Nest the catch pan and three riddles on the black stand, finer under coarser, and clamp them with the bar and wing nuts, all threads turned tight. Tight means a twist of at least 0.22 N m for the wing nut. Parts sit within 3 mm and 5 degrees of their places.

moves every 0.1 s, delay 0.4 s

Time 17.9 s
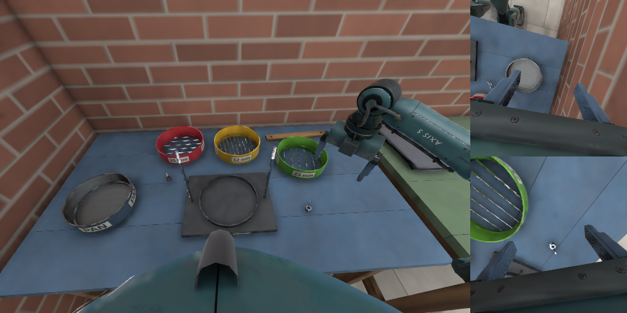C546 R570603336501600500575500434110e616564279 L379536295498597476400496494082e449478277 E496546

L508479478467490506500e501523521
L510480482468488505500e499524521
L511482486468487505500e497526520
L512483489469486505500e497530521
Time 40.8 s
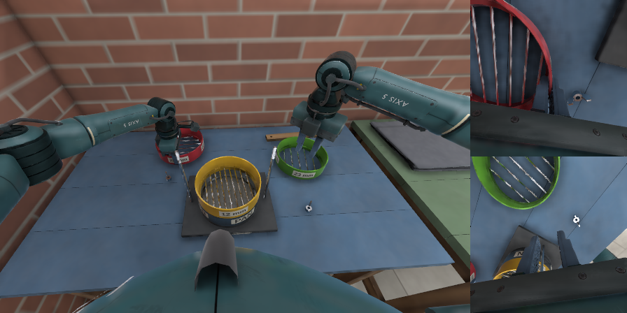C546 R545592341500600501575500434028e606548296 L445628365500600499505499400004e411554301 E496546

R541524520 L533467473501504500500
R536526518 L534467473500505500500
R528528514 L534467473500505500500
R515525507 L534468473501505500500
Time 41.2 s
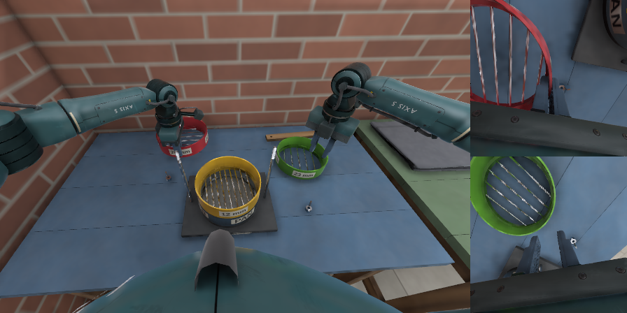C546 R561601349500600500575500434028e610550292 L453612359500600499502499400004e408547301 E496546

R504519502 L535468471501505499500
R500509500 L534469469500506499500
L531473466500506500500
L527479461501505500500
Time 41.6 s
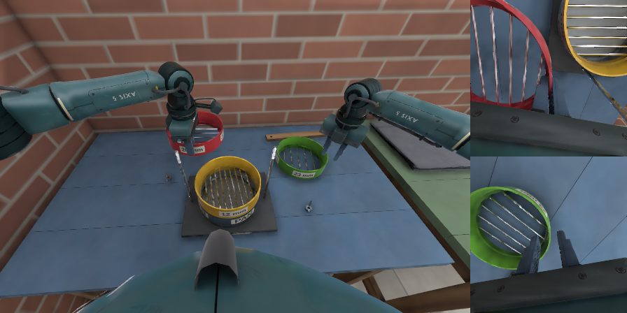C546 R576612356501600500575499434028e611553289 L467598347500600499495499400004e408540301 E496546

L523485455501504500500
L517492451501504500500e500490499
Re500497501 L512501450500504500500
L507510453500504499500
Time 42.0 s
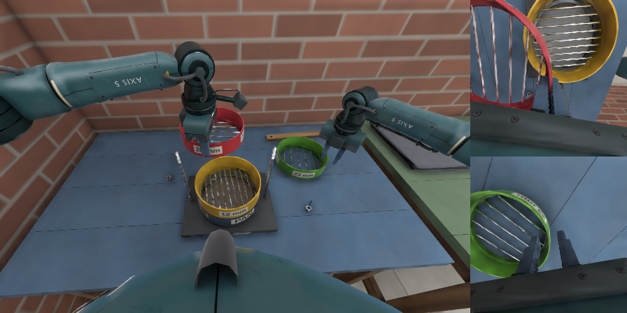C546 R576616356501600500575500434028e611554289 L481586333500600499487499401004e412534303 E496546

L504517463500503499500
L502521480
L501518494
L500510500
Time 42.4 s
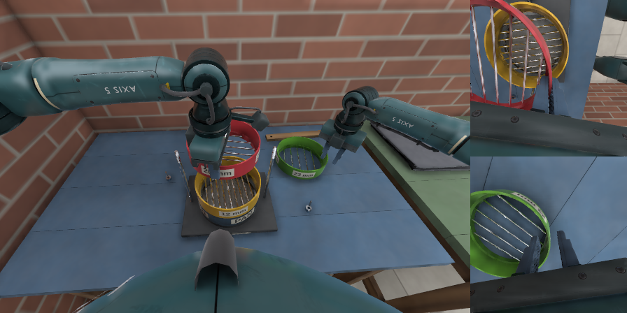C546 R576616356501600500575500434028e611554289 L487583314499600499482499402004e413530303 E496546

hold
hold
R499508499 L501506501502500500500
R498517499 L502514502503500500500
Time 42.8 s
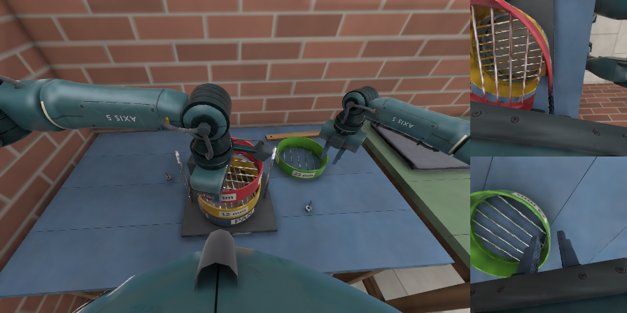C546 R576616356501600500575500434028e611554289 L488591304500600498479498402004e413534304 E496546

R498523499 L501515501
R499524499 L501511501502500499500
R500521500 L500509500
R501515500 L500508500
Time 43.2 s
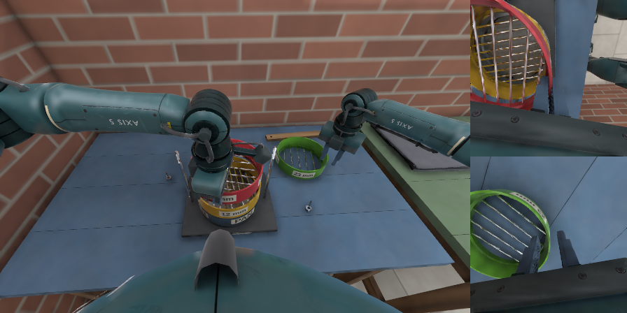C546 R576618356501600500575500434028e611554289 L489594304500600499479499402004e413535304 E496546

R500508500 L500505500
hold
hold
hold
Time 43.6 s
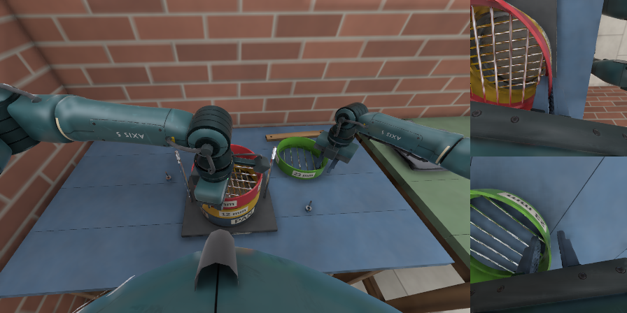C546 R575628355501600500575500434028e609558290 L489600304500600501479501402004e414539304 E496546

L500499500
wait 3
R500499500500500500472 L500500500500500500524
hold
R500500500
hold
hold
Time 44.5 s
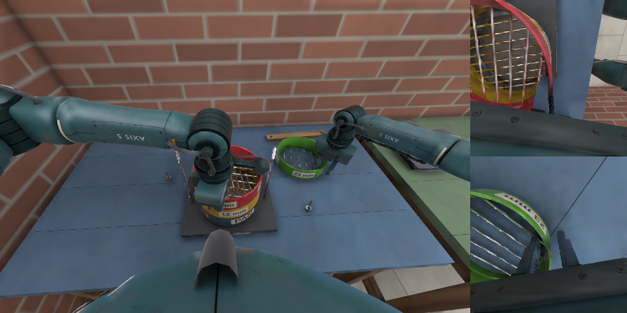C546 R575629356501600500575500434028e609559290 L489600304500600501479501402004e414539304 E496546

hold
R500496500 L500496501
R500484500 L500486500
R495471500 L497474501
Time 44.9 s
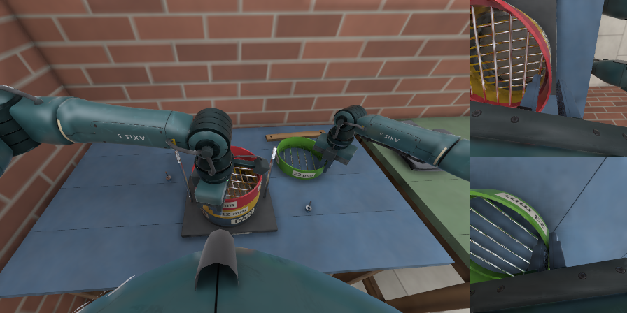C546 R575629356501600500575500434005e609559290 L489600304500600500479500402026e414539304 E496546

R483461498 L490464503
R472459496 L480464507
R463462496 L467475512
R460466496 L458485516
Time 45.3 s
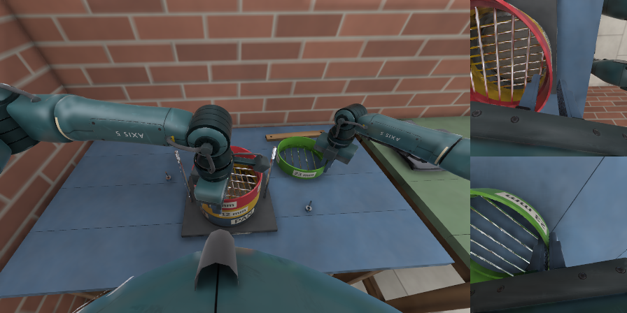C546 R575627355501600500575499434004e609558290 L489598304500600501479501402028e414538304 E496546

R459466496500499501500 L454488517499500500500
R459465495 L454488517
R459467495 L457488516
R459467495 L461490514499500501500
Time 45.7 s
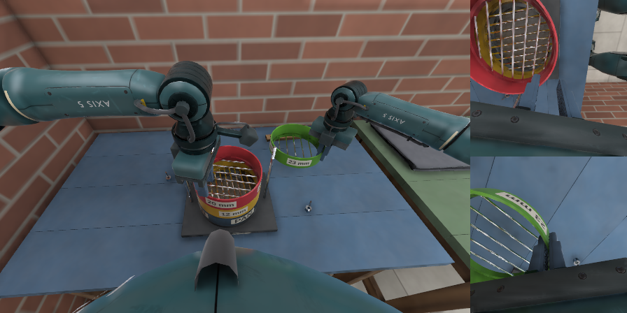C546 R567612354501600500575499434004e608553293 L482585307501600501479501402028e405531300 E496546

R460467495 L472493510
R460466495 L482495507
R460467493e476477515 L492498503
R460469489501500501500e479470511 Le499499499
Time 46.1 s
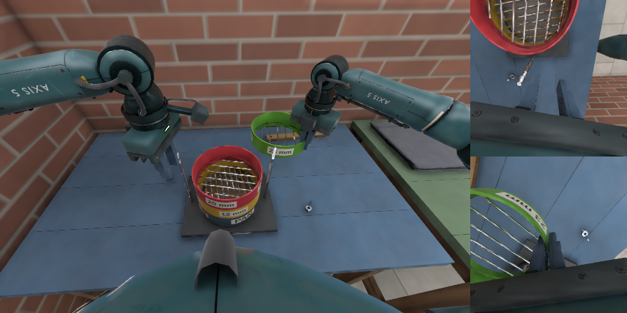C546 R549597352501600500575499434004e600549300 L463580314501600500479500402028e390531289 E496546

R462472481e482472508
R466477472e488480504
R472485462501500501500e494484501
R479493456e498485499
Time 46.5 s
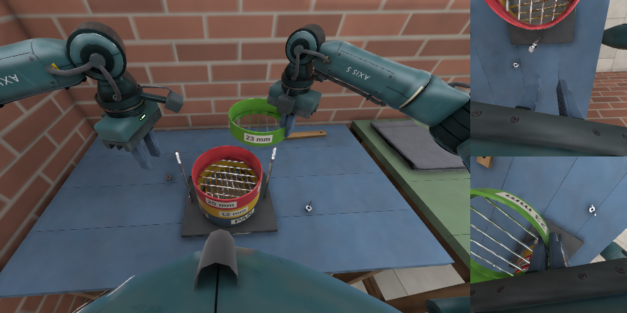C546 R529582349501600500575499434004e589542307 L452577319501600499479499402028e385531285 E496546

R485499451e502490498
R490506451e504497498
R494512455
R496517465500500500500
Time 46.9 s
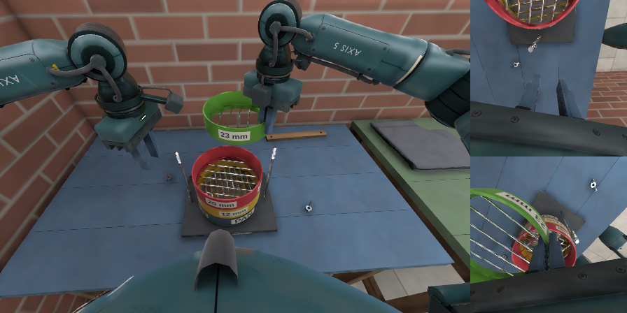C546 R514572337501600501575500434004e583532310 L452577319500600499479499402028e385531285 E496546

R498520481
R499518495
R500509500
hold
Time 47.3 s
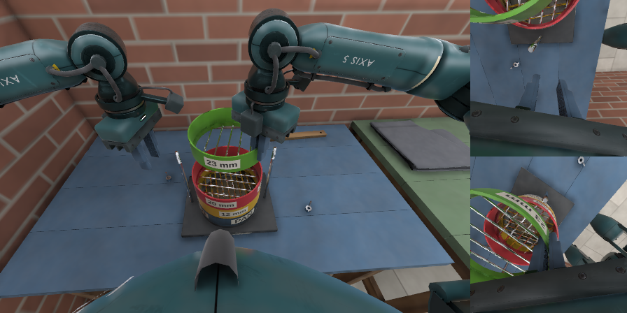C546 R509575316501600501575500434004e584530309 L452577319500600499479499402028e385531285 E496546

hold
R500499501501500501500
R499502501501500502500
R498509500501500503500
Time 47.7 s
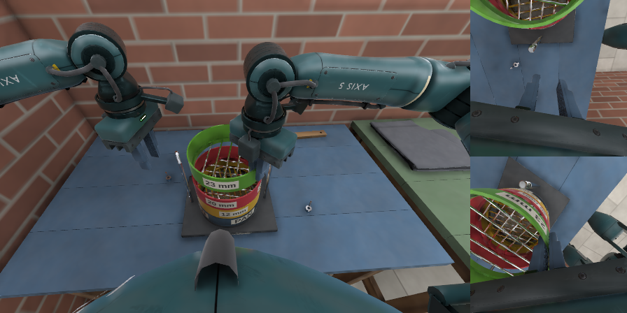C546 R509582311501600500575499434004e583533310 L452577319500600499479499402028e385531285 E496546

R499513499
R499513500502500502500
R499511500
R500509500
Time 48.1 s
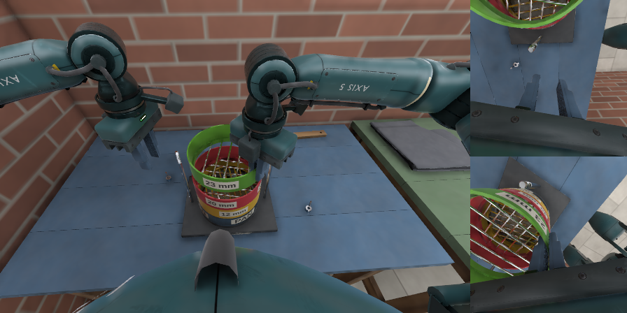C546 R509582312500600501575501434004e584533310 L452577319500600499479499402028e385531285 E496546

R500508500
hold
hold
R500501500500500500524
